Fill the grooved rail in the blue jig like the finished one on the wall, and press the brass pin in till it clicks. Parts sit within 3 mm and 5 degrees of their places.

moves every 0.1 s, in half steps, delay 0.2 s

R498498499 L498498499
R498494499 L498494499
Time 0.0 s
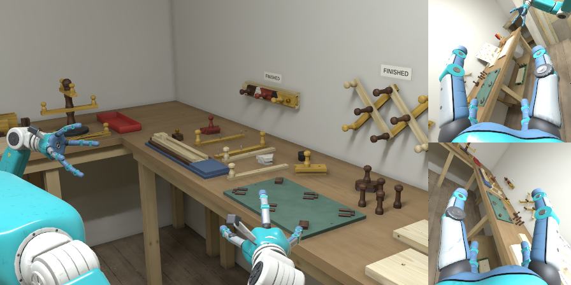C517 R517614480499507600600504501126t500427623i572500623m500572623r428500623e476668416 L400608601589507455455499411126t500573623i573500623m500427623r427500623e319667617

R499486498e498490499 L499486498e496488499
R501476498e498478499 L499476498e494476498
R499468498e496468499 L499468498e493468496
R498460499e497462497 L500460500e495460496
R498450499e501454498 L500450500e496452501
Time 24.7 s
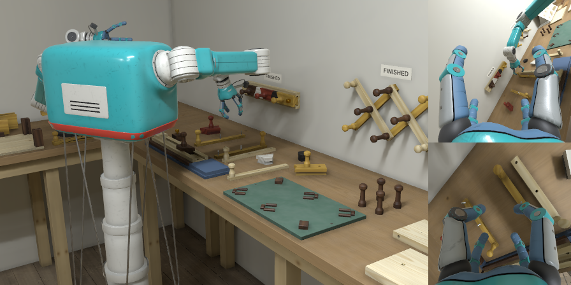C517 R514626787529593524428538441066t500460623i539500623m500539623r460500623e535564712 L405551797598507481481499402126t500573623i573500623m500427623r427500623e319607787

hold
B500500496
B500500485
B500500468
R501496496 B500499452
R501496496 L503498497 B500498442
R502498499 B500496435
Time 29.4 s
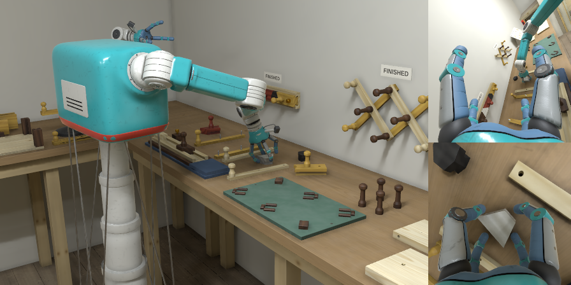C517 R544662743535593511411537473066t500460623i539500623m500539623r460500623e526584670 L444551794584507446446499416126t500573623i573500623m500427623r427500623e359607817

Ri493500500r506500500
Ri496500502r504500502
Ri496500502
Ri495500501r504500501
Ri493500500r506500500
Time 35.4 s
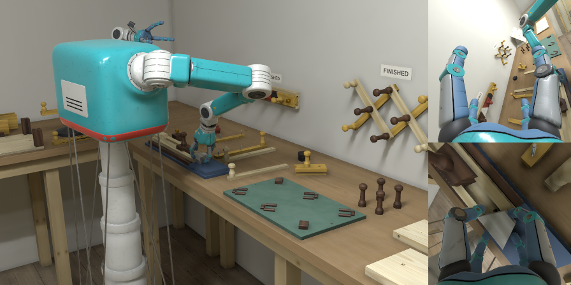C517 R479656735476590536547543423065t500460623i529500625m500539623r470500626e530573664 L445554796584510446447493416122t500568624i567500624m500433624r433500624e359606817

R498474499t500495500i505500500m500505500r496500500 L537562551470480550500t500494500i489500500m500511500r511500500
R501452498501502498500t500493500i510500499m500508500r490500499 L536560548470476552500t500495500i489500500m500511500r511500500
R517434491499508496500t500496500i514500498m500504500r487500498 L534556546470470552500t500495500i488500500m500512500r512500500
R537426480497516491500t500501500i510500498m500501500r490500498e512440474 L533554543470466550500t500493500i495500500m500505500r505500500
R562430468494524486500t500504500m500497500r495500498e511434464 L532552541470464545500t500492500i495500500m500505500r505500500
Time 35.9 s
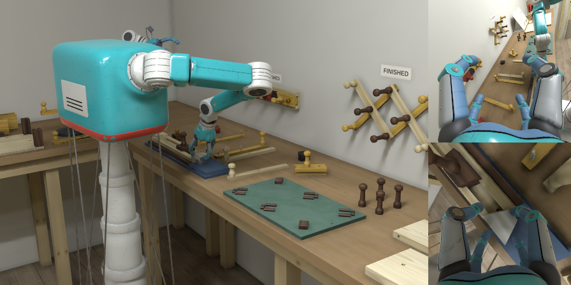C517 R479649735477590536546543422077t500454623i536500625m500545623r463500625e532568662 L455571809583534455474453416092t500555623i550500623m500449623r449500623e357598823

R581438460493530481500r499500499e512438447 L530550540470460543500t500491500i496500500m500504500r504500500
R590442456494534479500m500498500e507446442 L530548538473456542500t500498500i491500499m500509499r509500499e509486511
R591444454496538478500i499500500e503452442 L531548536473454540500t500482497i467500491m500533491r533500491e529480513
R591444454499540477500i499500500e498456443 L531548536474450538500t500496500i495500500m500505500r505500500e534480512
R591448454499538477500r501500500e496462444 L530548538475448534500t500501500i509500501m500491501r491500501e537488509
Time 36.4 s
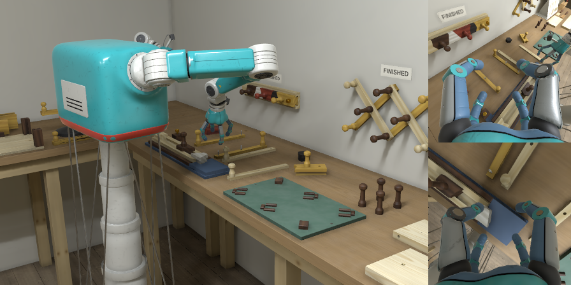C517 R500632726501594534530533410072t500457623i543500623m500543623r457500623e534551648 L464587820576558472528432433072t500545623i540500623m500460623r460500623e362591827

R593446455501536477500e492466443 L530548538478446531500i517500503m500483503r483500503e539494503
R591448454504532478500e489470440 L530550538479442527500t500503500
R581454460506526481500e488474448 L531548536480440523500
R567462466504520487500 L530550538483438522500
R549470475 L532552539486436519500
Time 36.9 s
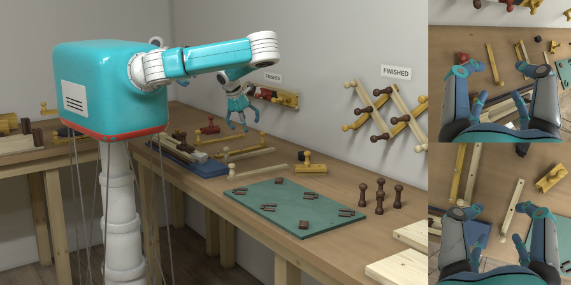C517 R526619714531590531505531405072t500457623i543500623m500543623r457500623e532542633 L472602831564577494573437474071t500543623i541500623m500458623r458500623e373589828

R530482484499504498500 L532556539487436515500
R515490492 L533556541490436512500
R505494497 L533560543491434508500
R501496498 L537564544495434503500
L540568548498434501500
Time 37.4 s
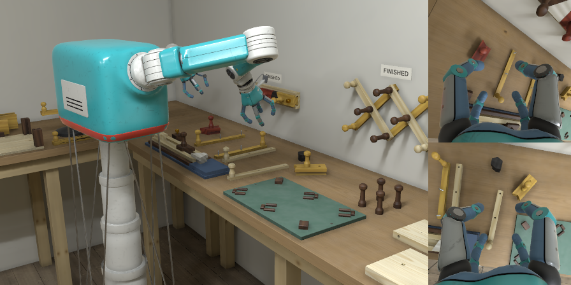C517 R536614709538588529499532405072t500457623i543500623m500543623r457500623e530540627 L481618843547586518581450529072t500542623i542500623m500458623r458500623e388591824

L538568547501442498500
L533564541501452496500
L523548528501470498500e541496481
L514528517502488499500e523492492
L505514510502496499500
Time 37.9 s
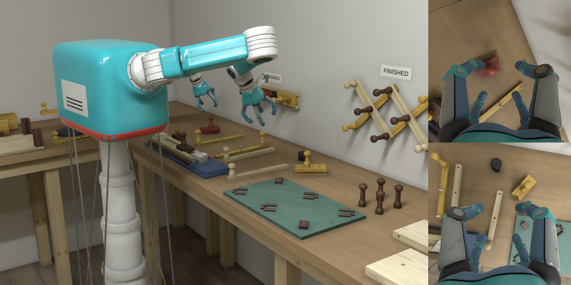C517 R537614709538588529499532405072t500457623i543500623m500543623r457500623e530540627 L491637855531587538556451567072t500542623i542500623m500457623r457500623e404593817

hold
L498500499
hold
hold
hold
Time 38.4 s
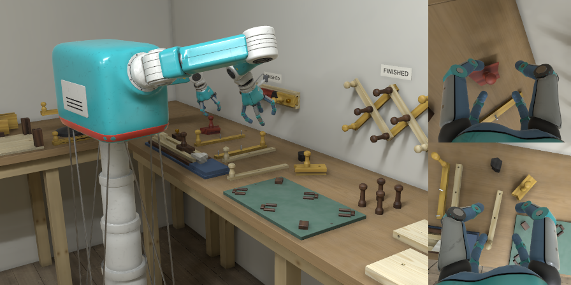C517 R537614709538588529499532405072t500457623i543500623m500543623r457500623e530540627 L492640857531586540553450568072t500542623i542500623m500457623r457500623e406593816

hold
L498496499
L496494499
hold
L498494499
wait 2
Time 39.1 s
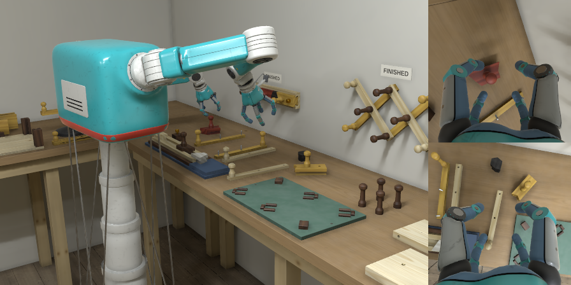C517 R537614709538588529499532405072t500457623i543500623m500543623r457500623e530540627 L492639857531586540553450568072t500542623i542500623m500457623r457500623e405593816

L495516496t500496500i496500500m500504500r504500500
L492536493t500495500i495500500m500505500r505500500
L493552494t500495500i495500500m500505500r505500500
L499554498t500495500i495500500m500505500r505500500
L499552498t500495500i495500500m500505500r505500500
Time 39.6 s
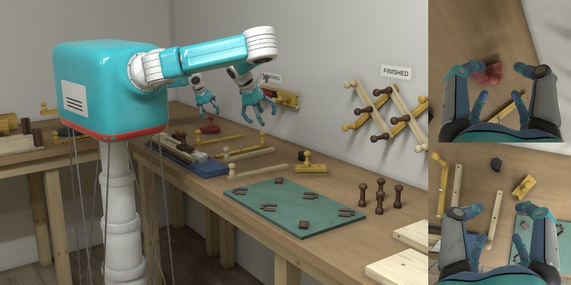C517 R537614709538588529499532405072t500457623i543500623m500543623r457500623e530540627 L491646857531586540553450568063t500538623i538500623m500461623r461500623e405596815

L499540498t500495500i495500500m500505500r505500500e506502495
L499520498t500495500i495500500m500505500r505500500
Lt500495500i495500500m500505500r505500500
L498498499t500495500i495500500m500505500r505500500
Lt500495500i495500500m500505500r505500500
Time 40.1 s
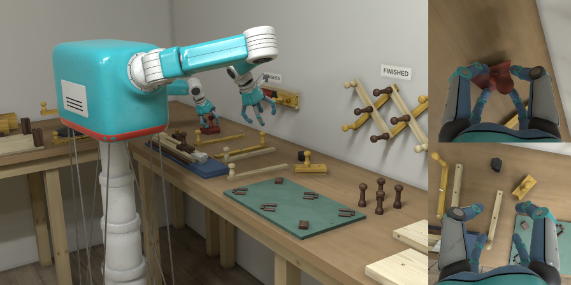C517 R537614709538588529499532405072t500457623i543500623m500543623r457500623e530540627 L491656857531586540553450568049t500530623i532500623m500468623r468500623e406597813

Lt500495500i495500500m500505500r505500500
Lt500496500i495500500m500505500r505500500
Lt500496500i495500500m500505500r505500500
Lt500496500i495500500m500505500r505500500
Lt500495500i495500500m500505500r505500500
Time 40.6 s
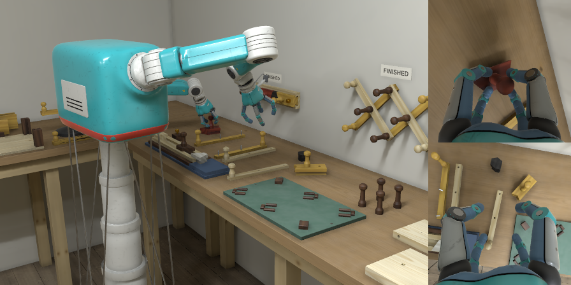C517 R537614709538588529499532405072t500457623i543500623m500543623r457500623e530540627 L491656857531586540553450568035t500524623i524500623m500475623r475500623e406597813

Lt500495500i495500500m500505500r505500500
Lt500497500i495500500m500505500r505500500
Lt500501500i495500500m500500499r505500500
Li495500500m500500499r505500500
Li495500500r505500500
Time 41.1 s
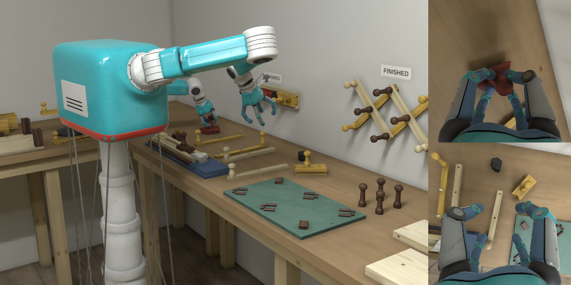C517 R537614709538588529499532405072t500457623i543500623m500543623r457500623e530540627 L491655857531587540553450568029t500520624i518500623m500478624r482500623e406597813

Li495500500r505500500
Li495500500r505500500
Li494500500r506500500
Lt500496498i494500497m500505498r506500497
L499494498t500489495i486500491m500514494r514500491
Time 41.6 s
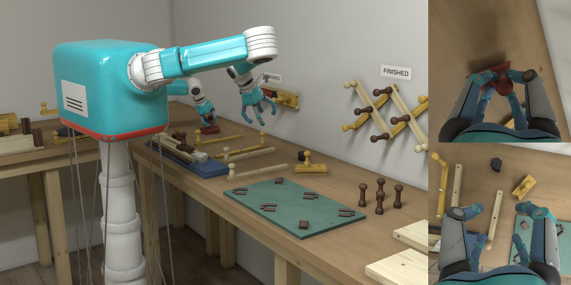C517 R537614709538588529499532405072t500457623i543500623m500543623r457500623e530540627 L491656857531586540553450568030t500521623i513500624m500478623r487500624e406597813

L499472498500502500500t500485493i478500485m500521490r521500485
L500444494500506500500t500487494i477500485m500523488r523500485
L499422468498514501500m500517491r521500486
L498412437498520501500t500496498i478500485r521500486
L499416412498526501500
